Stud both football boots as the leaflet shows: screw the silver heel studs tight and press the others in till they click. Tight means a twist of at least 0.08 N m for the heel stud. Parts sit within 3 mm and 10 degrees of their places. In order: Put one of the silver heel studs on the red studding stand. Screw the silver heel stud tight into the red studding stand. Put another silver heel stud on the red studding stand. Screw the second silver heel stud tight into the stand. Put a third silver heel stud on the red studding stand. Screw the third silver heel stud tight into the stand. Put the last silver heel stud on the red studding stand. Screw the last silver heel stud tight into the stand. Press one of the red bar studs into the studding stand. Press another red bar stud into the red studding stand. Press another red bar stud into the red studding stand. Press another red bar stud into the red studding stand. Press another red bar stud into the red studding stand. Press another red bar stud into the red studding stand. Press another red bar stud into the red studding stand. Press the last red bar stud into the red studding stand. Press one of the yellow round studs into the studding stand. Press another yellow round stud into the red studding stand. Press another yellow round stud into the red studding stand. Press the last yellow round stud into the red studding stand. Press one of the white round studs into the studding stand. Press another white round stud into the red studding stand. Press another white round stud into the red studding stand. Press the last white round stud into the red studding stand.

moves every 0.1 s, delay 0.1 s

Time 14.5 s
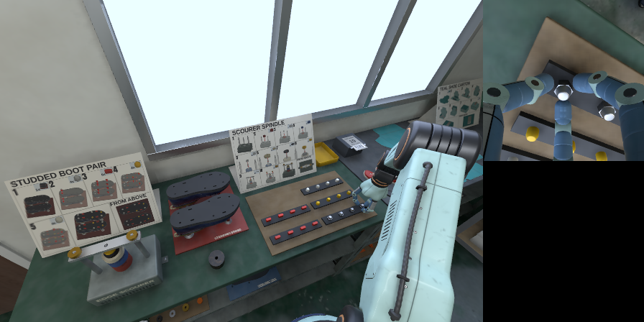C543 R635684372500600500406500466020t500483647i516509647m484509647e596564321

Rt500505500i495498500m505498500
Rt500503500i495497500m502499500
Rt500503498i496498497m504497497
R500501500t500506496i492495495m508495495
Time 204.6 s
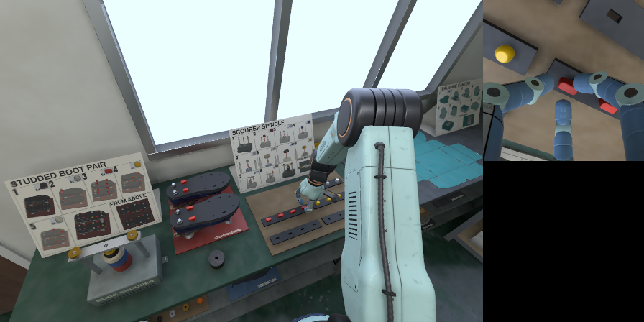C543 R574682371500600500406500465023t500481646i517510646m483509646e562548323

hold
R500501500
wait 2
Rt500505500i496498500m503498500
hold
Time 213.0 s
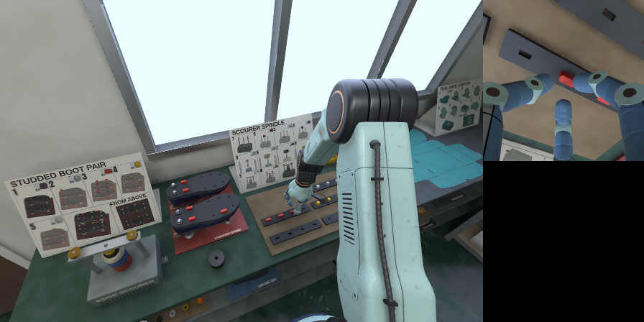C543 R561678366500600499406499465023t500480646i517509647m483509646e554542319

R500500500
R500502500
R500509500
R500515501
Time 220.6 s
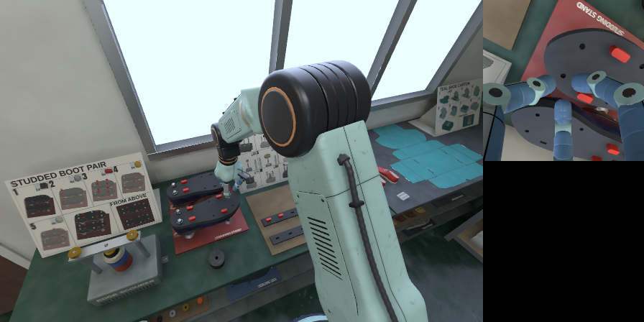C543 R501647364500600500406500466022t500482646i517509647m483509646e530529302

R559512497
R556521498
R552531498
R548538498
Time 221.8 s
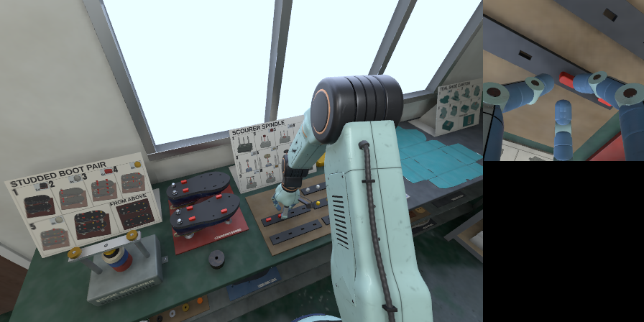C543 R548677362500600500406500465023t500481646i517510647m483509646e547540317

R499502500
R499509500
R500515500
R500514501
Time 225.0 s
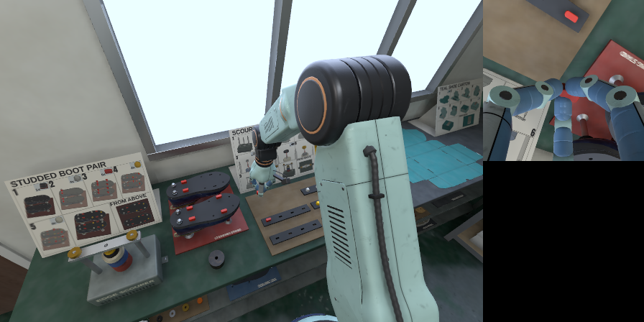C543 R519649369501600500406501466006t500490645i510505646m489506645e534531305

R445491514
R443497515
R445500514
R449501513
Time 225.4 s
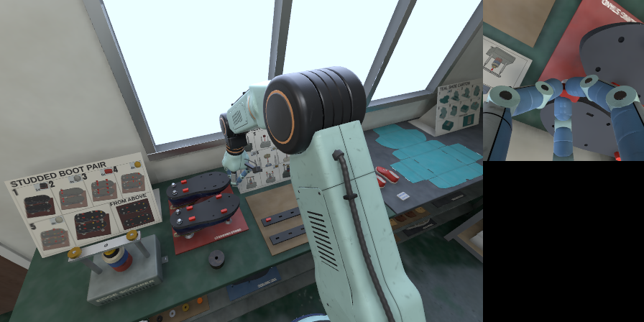C543 R494645376501600500406501466006t500490645i510505646m489506645e523539310

R462506510
R476511506
R489508503
R497503501
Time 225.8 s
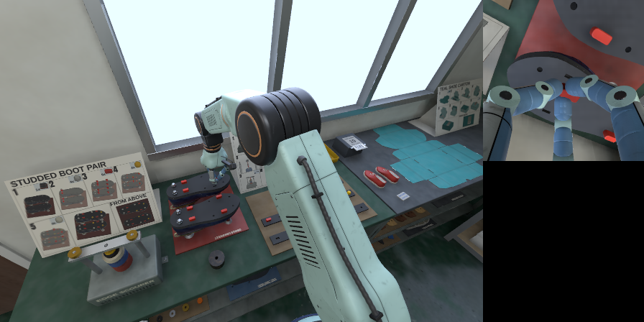C543 R480648380501600500406501466006t500490645i510505646m489506645e516546313

hold
hold
R502508500
R503515499i484493491
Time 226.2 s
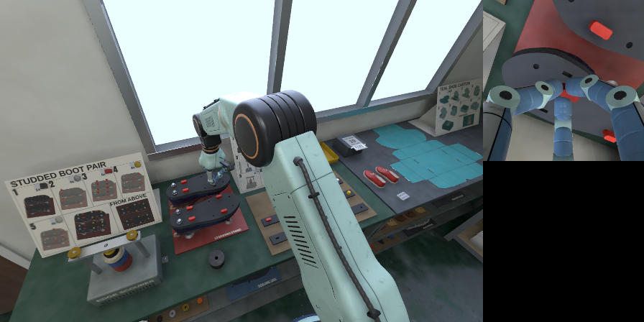C543 R480649380500600500406500466006t500490645i510505646m489506645e516546313

R502513499
R501509499
R500506499
R500505500
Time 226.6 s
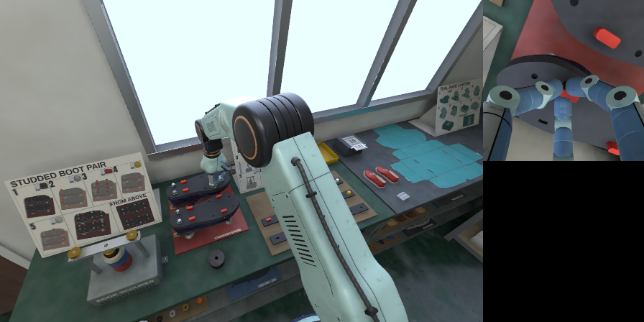C543 R480654380500600500406500466006t500490645i510506646m489506645e516547314

hold
hold
R500504500t500513493i481491488m518491488
R500507500t500520487i472486478m527486479
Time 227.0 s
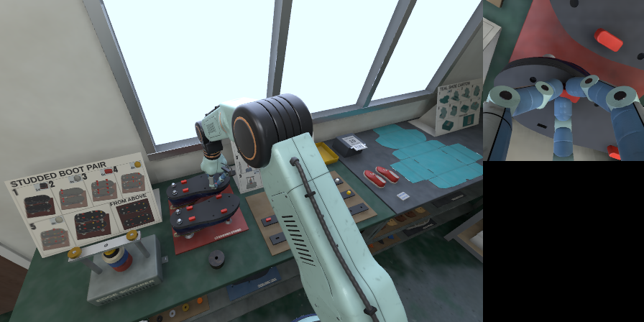C543 R480655380500600500406500466006t500491645i510506646m489506645e516548315

R500509500t500522486i470485476m529485477
R500511500t500522486
R499511500
R500509500t500522486i471484477m528484478
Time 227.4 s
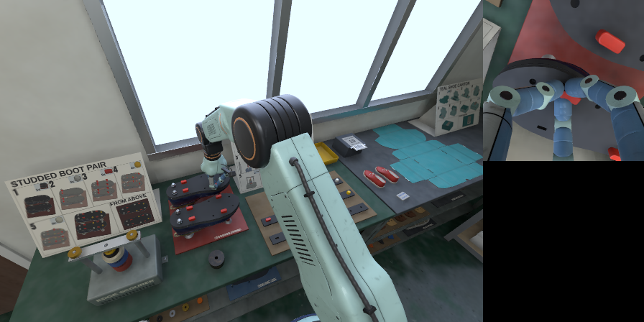C543 R480656380500600500406500466004t500492645i509505645m490505644e515548315

R500505500
R500501500
R500498500
R500496500
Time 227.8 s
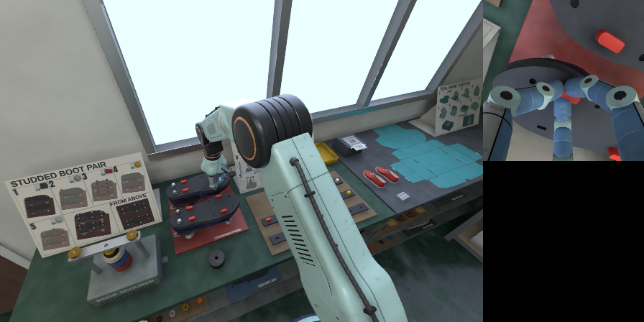C543 R480656380500600500406500466004t500492645i509505645m490505645e516548315

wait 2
R500498500t500517490i477487483m523488484
R500499500t500506497i492495496m508495496
Rt500499500i501500500m499500500
R500498500t500497500i502502500m497501500
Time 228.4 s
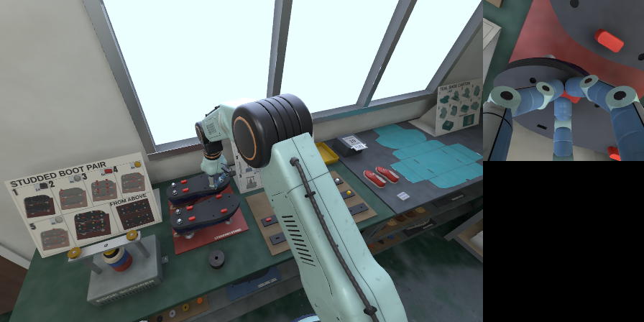C543 R480655380500600500406500466006t500491646i510505646m489506646e516548315

R502487499t500496499i504502499m496502499
R508476497t500492500i505503500m495504500
R527480488t500493501m497503501
R546490481i503502501
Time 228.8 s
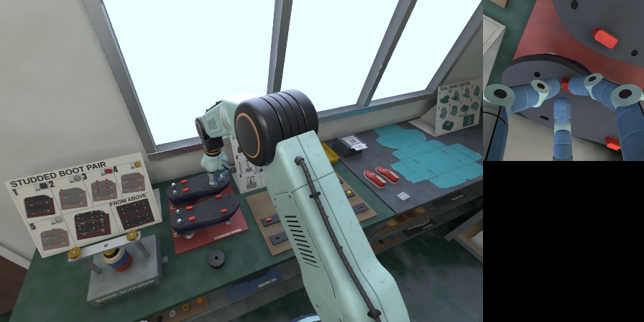C543 R483649378500600500406500465018t500484645i515508646m484508645e520541311

R556495478t500498501
R558498477
R557505477
R554513478
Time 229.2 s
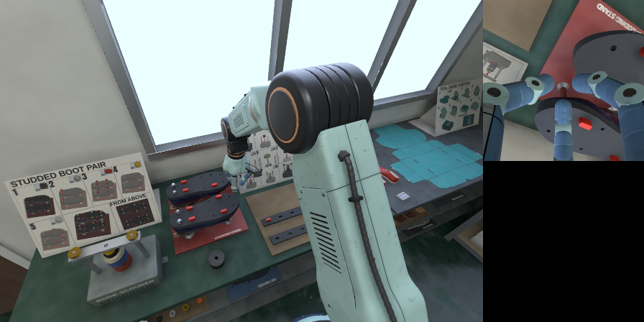C543 R507647368500600500406500466022t500481646i516509646m484509646e532530304

R549526480
R542538483
R534546486
R528550489
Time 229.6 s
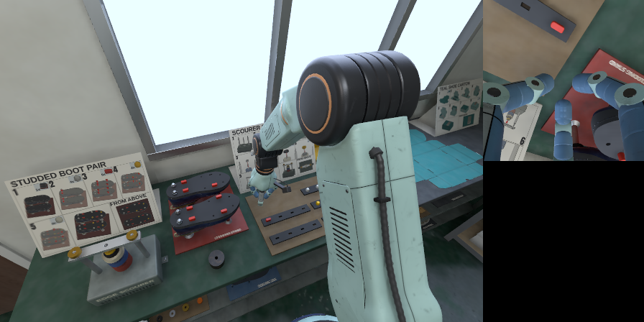C543 R528660360500600500406500465022t500481647i517509646m484509646e538532307

R518543493
R509533496
R502517498
hold
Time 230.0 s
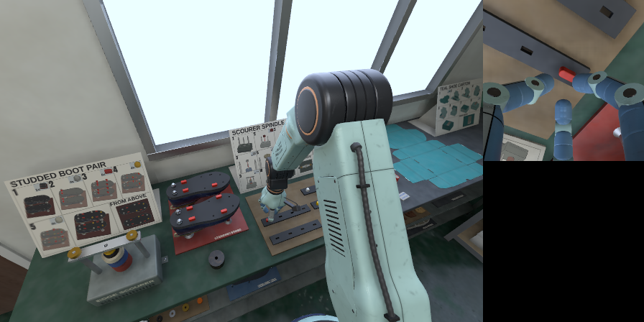C543 R534677357500600499406500465022t500481647i517509646m484509646e539539315

R500500500
hold
R500502500
R500508500
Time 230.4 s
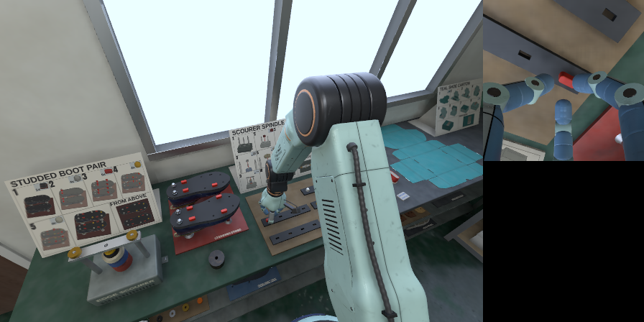C543 R534678357500600500406500465022t500481647i517509646m484509646e539539315

R500515501
R500514501
R500510501
hold
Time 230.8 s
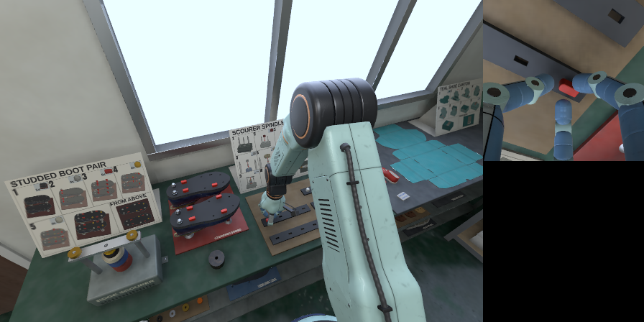C543 R534683357500600500406500465022t500481647i517509646m484509646e539543319

hold
hold
hold
Rt500505500i496498500m504498500
hold
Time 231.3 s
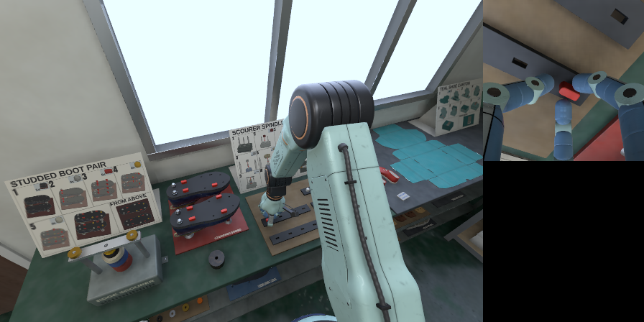C543 R534683357500600500406500465021t500482647i516509647m484509646e539543319

Rt500505500i496498500
Rt500505500i496498500m504498500
Rt500505500i496498500m504498500
Rt500505500i495498500m504498500
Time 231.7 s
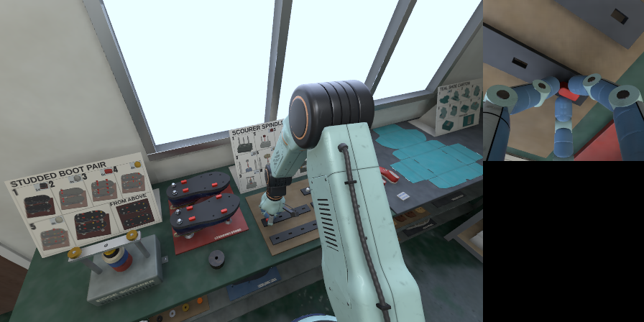C543 R534683357500600500406500465010t500488647i512507647m488507647e539543319

Rt500502499i496498498m503498498
Rt500506496i490494494m509495494
Rt500511493i485491490m515491490
Rt500512493i484491490m516491490
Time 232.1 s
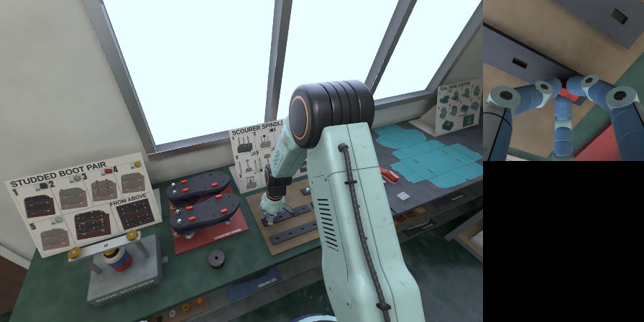C543 R534683357500600500406500465007t500490646i510505646m489506646e539543319

R500498500
R500494500m515492491
R499486500
R499476500
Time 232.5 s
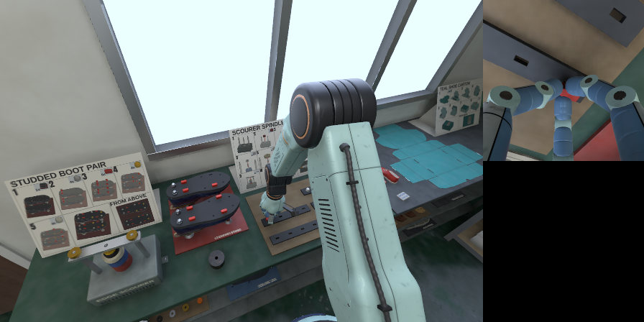C543 R534680357500600500406500465006t500490646i510505646m489506646e539541317

R493466504
R484456510
R476451515
R471451518
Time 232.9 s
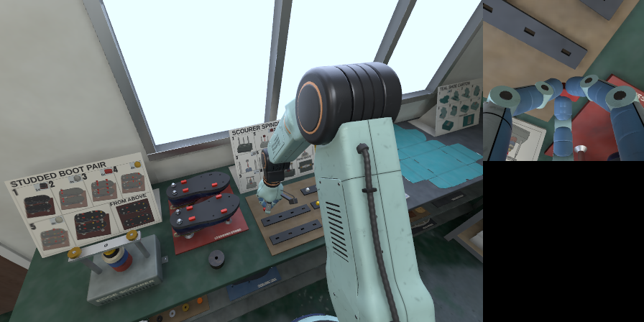C543 R528662361500600500406500465006t500490646i510505646m489506646e538532308

R465457521
R459465525
R454477529
R450490532
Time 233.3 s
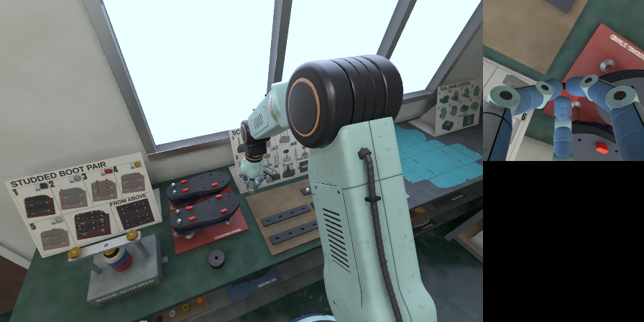C543 R511646372501600500406501466006t500490646i510505646m489506646e532532306

R449497532
R448500532
R448501533
R449501532
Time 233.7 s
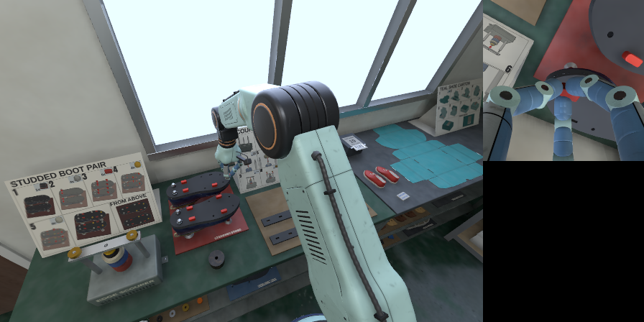C543 R488645387501600499406501466006t500490646i510505646m489506646e520546316

R457504527
R470509519i484492490m516493491
R483510511
R494505504
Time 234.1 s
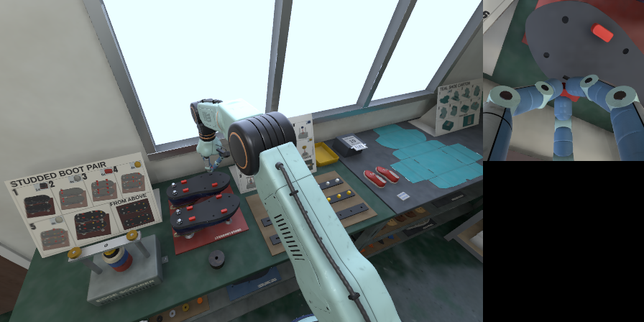C543 R474648396501600499406501466006t500490646i510505646m490506646e513562322

hold
hold
R502508500
R502515500
